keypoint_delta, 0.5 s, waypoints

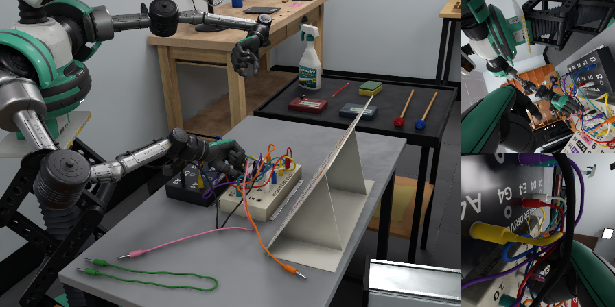R -8 666 1156, 74 61 -28, 34 1 94, 0, tips 14 37 124, 16 58 126, 6 44 66, -10 40 59, -21 40 53. L 26 476 1451, 24 43 -87, 96 1 27, 8, tips 15 -30 124, 15 -63 125, 6 -43 74, -10 -40 66, -22 -39 59. Base. Camera 1550, -3 46 89, 100 7 0

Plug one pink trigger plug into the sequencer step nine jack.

R500517500500500499500500499t506538480i507462477m500501497r499501497l500501498 L500500500504500501496500498t500500500i500500501m500500500r500500499l501499499 B500500500
